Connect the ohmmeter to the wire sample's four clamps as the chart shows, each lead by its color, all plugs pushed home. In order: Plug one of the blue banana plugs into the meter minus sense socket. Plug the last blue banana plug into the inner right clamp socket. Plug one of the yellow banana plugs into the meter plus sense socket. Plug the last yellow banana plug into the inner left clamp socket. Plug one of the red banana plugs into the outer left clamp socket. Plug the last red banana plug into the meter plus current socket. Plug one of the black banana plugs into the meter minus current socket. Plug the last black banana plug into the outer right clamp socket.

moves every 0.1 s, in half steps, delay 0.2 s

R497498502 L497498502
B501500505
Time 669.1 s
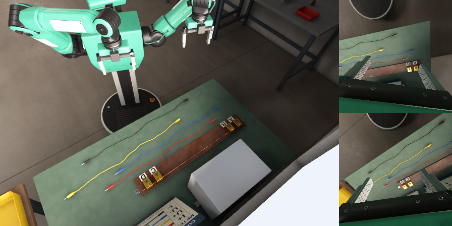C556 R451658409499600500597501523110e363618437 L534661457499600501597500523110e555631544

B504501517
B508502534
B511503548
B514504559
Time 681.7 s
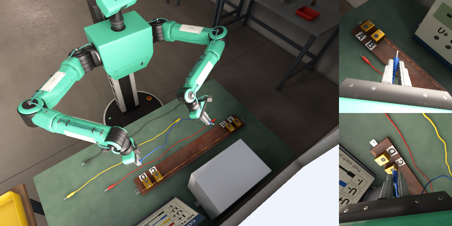C556 R472734339536593493485513598012e364682372 L554739392558577474459501409012e566672485

R542510487510514466500 L483516433500536500500
R539516489508512467500 L489518434500534500500
R531524492507512465500e492542499 L496522436498534501500
R525530494508512467500e490544500 L501524440497534500500
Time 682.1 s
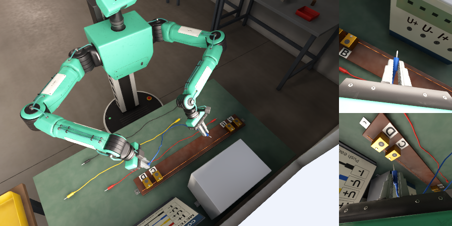C556 R482736335558581495498508600012e363690372 L550742377549577460436501423012e563676480

R516534498507510472500e488542501 L509524449497528500500
R510536500505508479500e496538501 L517518455498520501500
R504530502503504488500e500530500 L516512468500512500500
R502522503 L513502481
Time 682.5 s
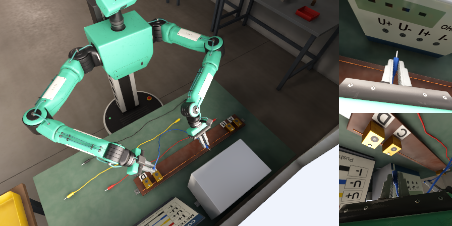C556 R487743334574567494507501600012e360698372 L551748363539577449420500439012e561682476

R500510503 L508500494
L503498500498500501500
hold
L501498504
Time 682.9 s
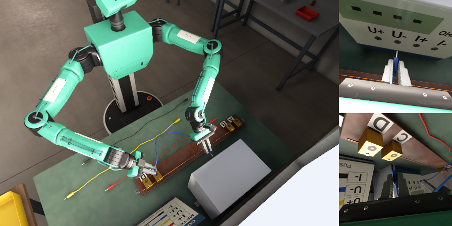C556 R487747334576564494508500600012e359700372 L553749359537577448418500442012e561683475

hold
hold
R502496506
L502498503
hold
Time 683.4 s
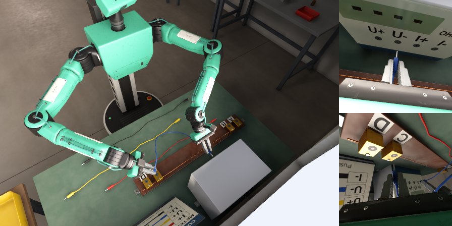C556 R487747334576564494508500600012e359700372 L553749359537577447418500443012e561683475

L501498504
hold
hold
hold
R504506505499502498500 L508498497501502502500
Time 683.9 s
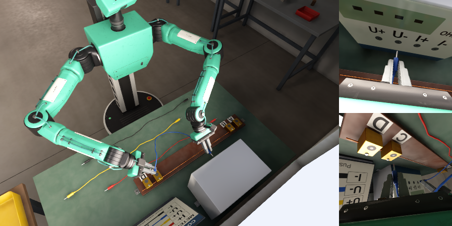C556 R487747334576564494508500600012e359700372 L553749359537577447418500442012e561683475

R506514505 L512500489
R508522504 L515502484
R508526504499500498500 L516500481
R504524505 L514498482
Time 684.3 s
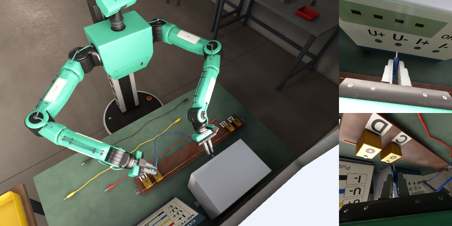C556 R489750334577564493509500600012e360702372 L556749357536577448418500443012e560685474

R501516504 L511498487
R500508503 L507496492
R501506504 L506496495
hold
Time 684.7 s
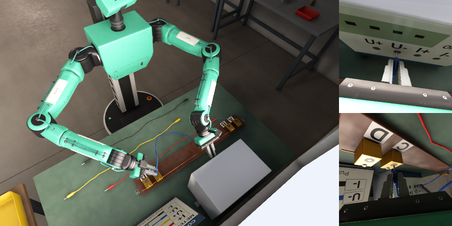C556 R489755334577563493509500600012e361704372 L558750353536577448418500443012e558686472

hold
hold
R501512504 L510496493
R501522504501500502500 L514496485
R501530504e515508497 L516498481498500497500
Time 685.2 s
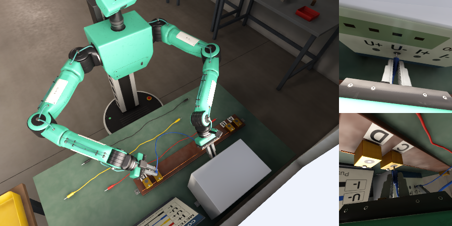C556 R489755335577563493509501600012e361705372 L558750353535578448418500443012e558687471

R501528504501500504500 L515498484
R501530504 L515498484
R501528504 L513496488496500498500
hold
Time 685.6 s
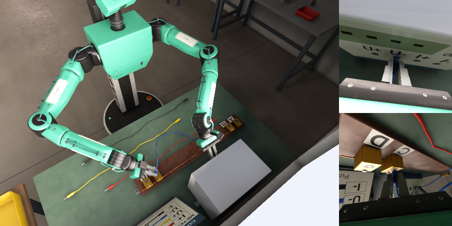C556 R489758335577563492510501600012e361705372 L560750350536578448418500443012e556688469

R501522504 L512498489
R501510504 L508498497
R501498504502498503500 L501498504496500498500
R501494504 L500496507e504492505
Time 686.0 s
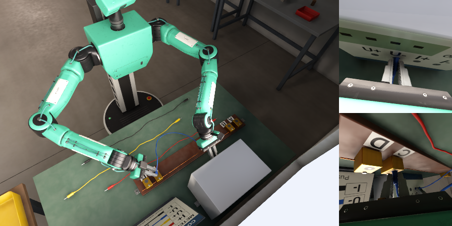C556 R489758335578563492510501600012e361705372 L560749350536578448417500444012e556688469

R501494504500500500500 L499496506500500500500
hold
hold
hold
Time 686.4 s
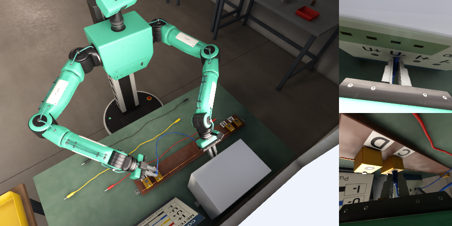C556 R489758334577563493509500600012e361705372 L560750350536577448417500444012e557687470

hold
R501494504500500500516 L501496504500500500516
hold
hold
hold
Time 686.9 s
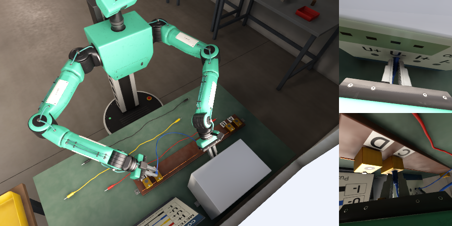C556 R489758335577563493509500600028e361705372 L560749351536577448417500444028e557687470

R494496502 L498494507
R482484503 L491482514
R469468505498498504503 L486464525500496500503
R456452507496496508500 L480450534500490500500
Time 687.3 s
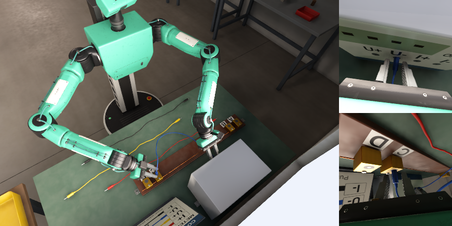C556 R488757335577563493509500600028e359704373 L559749351536578448417500444028e557685471

R450444507495494516500 L477446539498482501500
R451442501493490528500e490452503 L475452540500472500500e498486504
R449446498492488533500e498450501 L473462542500466500500e481462491
R439452495490486534500e497456502 L469470545500464500500e476456488
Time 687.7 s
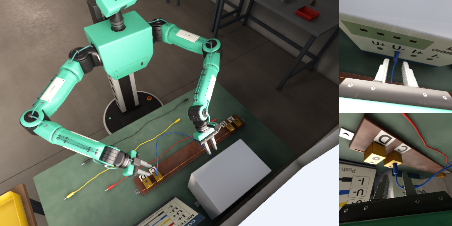C556 R478747335571570493505504600031e353696374 L555738358541577451424500435031e559679474

R427460491490486534500e494462505 L462472553500462500500e479468488
R421466491492488536500 L457482556501462502500
R419474490490488537500 L457486556500464500500
R416480487490486537500 L455492557502464499500
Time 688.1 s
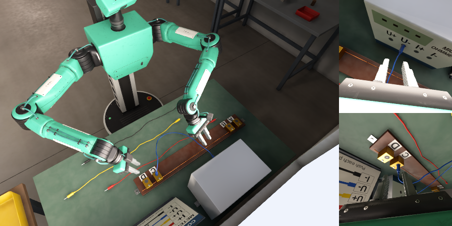C556 R464738333552585494493511599031e350688376 L547732368553577464444500417031e555670473

R412486485490486537500 L454496559503462500500
R409490484490486534500e487478509 L452500560501462502500e477492482
R408496486490486534500 L450506561500464500500e477494482
R409498487490486537500 L453508561500462500500e479502481
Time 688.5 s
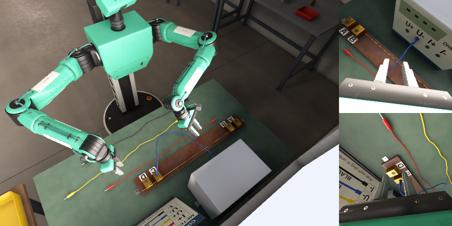C556 R445734329529595491480516597031e345683378 L537730380561577480469500405031e551668470

R411504486490488537500 L452512560501462502500e477506479
R411508483490488537500 L451518558501464502500e472498478
R411514483490486537500 L452524557501462502500e462480478
R414516484489486535500 L452528557501462502500e457476479
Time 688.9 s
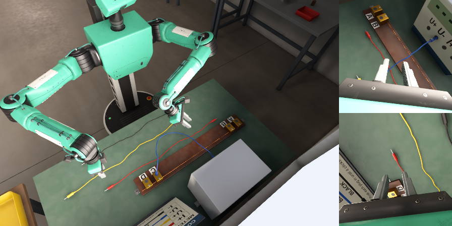C556 R425735325504599485466516593031e341681380 L527733393564577497496500400031e546666466

R415524485489488535500 L456530555500464500500e462488478
R421530486489488535500 L459536549500464500500e465494479
R429536487489486535500 L463544544501462502500e471510477
R436542487492486536500 L468550541501462502500e482532476
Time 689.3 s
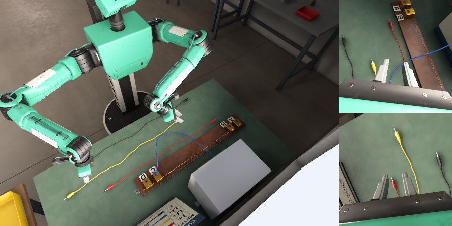C556 R406740321480595476453513587031e336682382 L516739405563576515524499403031e538662462

R445550488492488536500 L473554534501464502500e491544477
R459556491490488534500 L480558527500464500500e492546479
R472552496490488530500 L485554521500470500500
R483538497493492520500 L491540511498478501500
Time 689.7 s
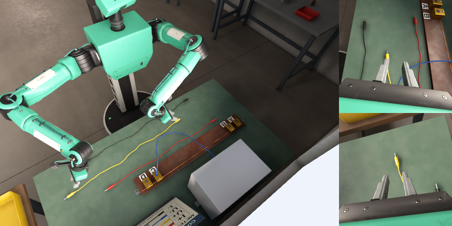C556 R393750318459585466442504581031e336685382 L510750412556576532550500414031e535669458

R491520501495496511500 L496522508498486501500
R497508502498498504500 L499508506
R500500503
hold
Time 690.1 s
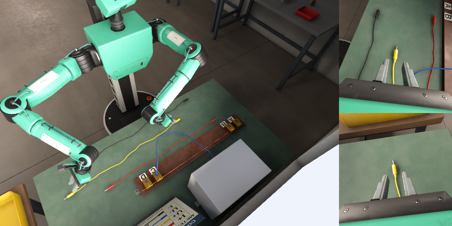C556 R389758317450577460437500578031e338687381 L508758414550577540563499422031e536674456

hold
R494506495 L513508511
R484518485498498501500 L524520520
R476530478 L536534526
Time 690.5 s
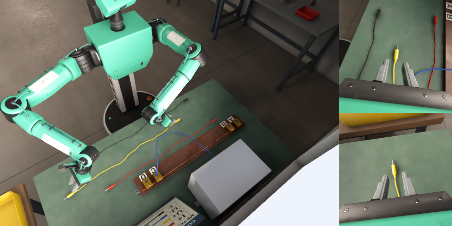C556 R389759316451577460437500578031e338687381 L509759415550577540563499422031e536675457

R475538476500498500500 L538540529
R483538483500498500500 L527540520
R491534494500498500500 L513536511e503520498
R497522500 L504524505e495514494
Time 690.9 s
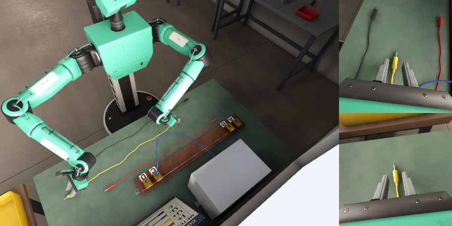C556 R384767311451577459436500577031e338690381 L516768420550577540563500422031e542679460

R500512503 L501512504e496510495
hold
hold
hold
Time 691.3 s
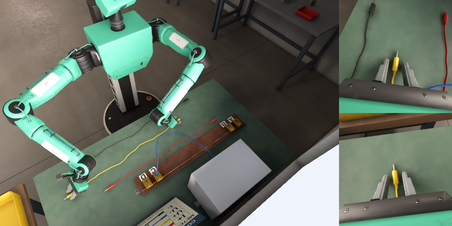C556 R384771311451577458435500576031e339691380 L516771420550577540563499422031e542680459

R500500503500500500491 L501500502500500500490
R500498503500500500470 L500500503500500500469
R501498502
L503498500
hold
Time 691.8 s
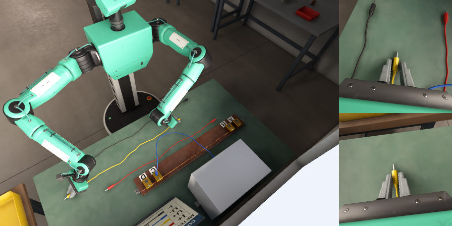C556 R383771311451577458435500576012e339691380 L516771421550577540563500422012e542680459

R501496502
R508490507 L494492499
R514480512500498500500 L488482494498500501500
R526458518500494500500 L486466491494498505500
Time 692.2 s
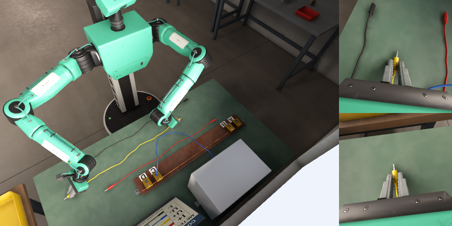C556 R384770311451577459435500576012e339691380 L516771420550577540563500422012e542680459

R538438525500488500500 L487454489489496508500
R553428528500482500500e506472501 L499444491484494512500
R564428530500476500500e512470499 L511442495478492514500e535458538
R580436531500474500500e520474493 L519444496476490515500
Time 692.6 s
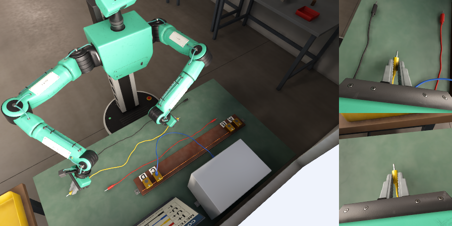C556 R390761315454577455430500572012e338687381 L513763418546581536564498423012e544675462

R589446537500476500500e537474486 L524448495477492516500
R594460538500476500500 L531456495479492515500
R598466540500476500500 L535460494479492515500
R599472541500478500500 L538464495478492514500
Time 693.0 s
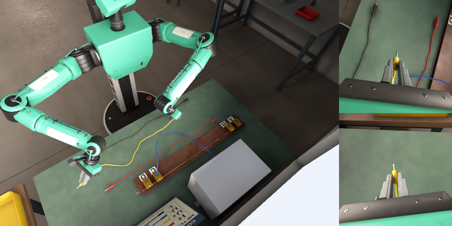C556 R408748322463577447418500557012e344681379 L518752416534591524570492429012e554667474

R599474541500478500500e563480481 L541466495479492513500
R599478541500476500500e567478483 L544468495479492513500
R601482540500476500500e570482484 L546472496479492513500
R602484542500478500500e575486485 L549476496479494513500
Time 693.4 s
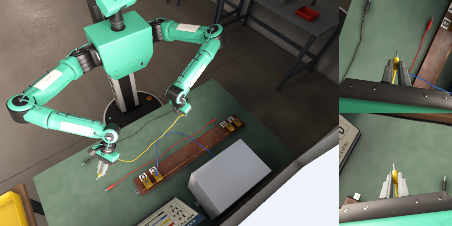C556 R430742331473577442409500542012e357677375 L526744414523597511575489435012e564665486

R602486542500478500500e579492487 L548478495481494514500
R602488542500478500500e577490491 L548480495481492514500
R603490539499478498500e580490494 L551482495479492513500
R604492541499478498500e579492497 L552484497479492513500
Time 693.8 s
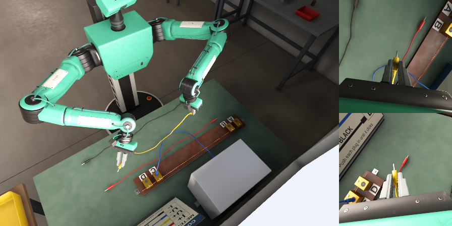C556 R452740340483577438403499526012e373674373 L537739413513599497580487441012e572667498

R604494541502478499500 L551486495479492513500
R603496539502476499500 L552488494479494513500
R603496539500476500500 L552490494479494513500
R603498539499478498500 L551490495478492514500
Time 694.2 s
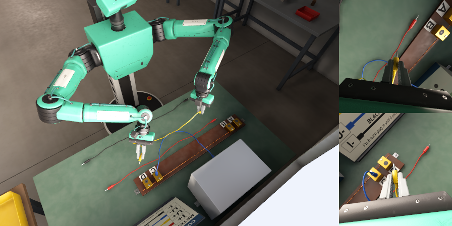C556 R475738348494577436400500509012e391673373 L549736411504598482584487448012e578671510

R603498539499478498500e581504513 L551492495479492513500
R602502537500478500500e582502517 L551494495479492513500
R603502536500476500500e581506520 L550494493479492513500
R603504536499476498500e578512522 L552498494479494513500
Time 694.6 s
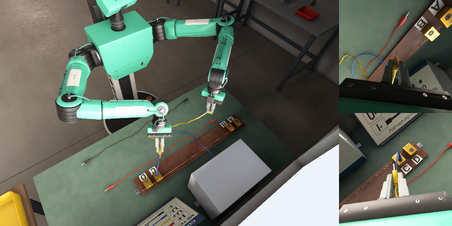C556 R498738357505577436400499492012e409673376 L560735410496594467588488455012e582677521

R602504535499476498500 L551500495479494515500
R602506532499476498500 L551502495479492515500
R602508532500476497500 L550504493479492513500
R603510529500476497500 L547508493479492513500e505526521
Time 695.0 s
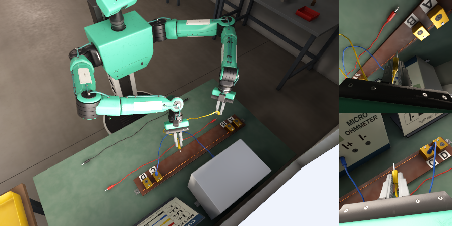C556 R522740365516577438403499474012e426676382 L572735408488587452592491461012e585684529

R602514525499476498500 L547512493478492514500
R602518517499474498500e571534540 L542518494476490515500
R600524509500474500500e569538544 L538528495475490516500
R587522494499476498500e558540539 L528536497478492514500
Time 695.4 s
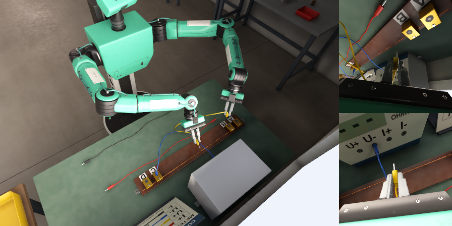C556 R545743371527577442410499457012e442682390 L584738407483577438595495468012e586691535

R567520481500480497500 L518538497483494510500
R540512476500488497500 L506532498491496504500
R517502480 L500522500496498501500
R505498489 L496508501
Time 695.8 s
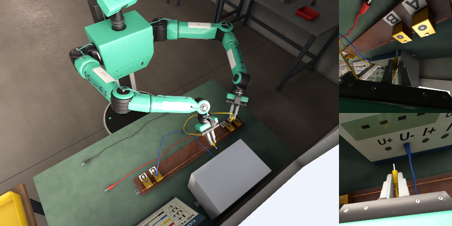C556 R563748370536577447418500443012e452689397 L589746406480565426597500474012e586699539

L497500502500500500500
hold
hold
hold
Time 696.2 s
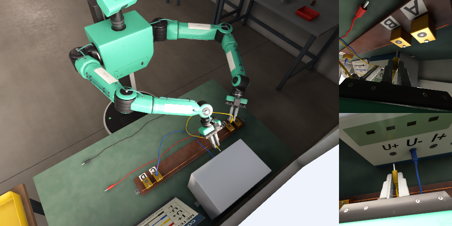C556 R565749368537577447418500443012e452690397 L590748406480564426597500475012e586700539

hold
R494496499 L494496499
R493496498 L493496498
hold
hold
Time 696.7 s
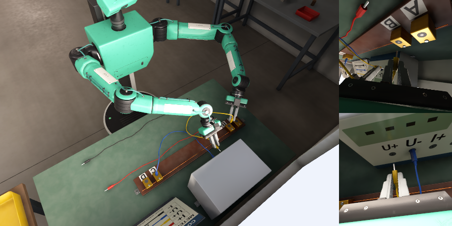C556 R565749367537577447418500443012e452690397 L589748406480564426597500475012e586700539

hold
R501498494500498500500 L498504501
R506498488 L498514501
R511498482500498500500 L498520501
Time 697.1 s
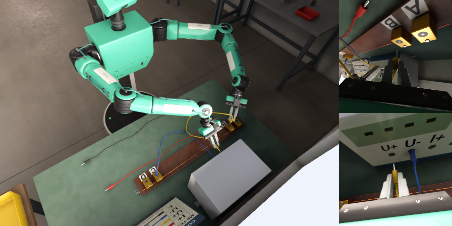C556 R565749367537577448418500442012e452690397 L589749405480564426597500475012e586700538

R514498478 L500524503500502500500
R511498482 L498520501
R507498485500500500500 L497514502
R503496490 L496510501
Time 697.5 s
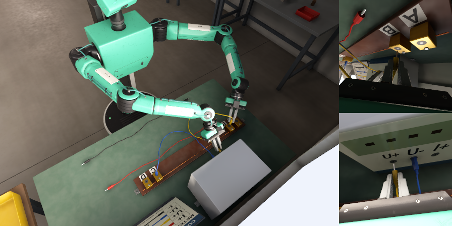C556 R568749362537577448419500442012e455693400 L590754406480564426596500474012e586703538

R501496492 L496508501
hold
L497504502
hold
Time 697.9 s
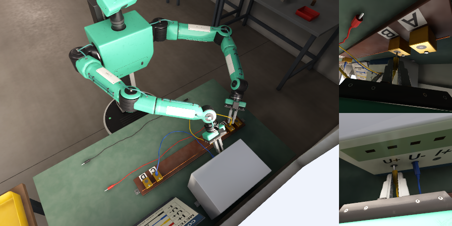C556 R569749361537577448419500442012e457694402 L590755405480563425597500474012e586704538

hold
R503498490 L497510502
R510498483 L497520500
R510498480496500498500 L497528500503500500500
R509498481 L497526500504500499500
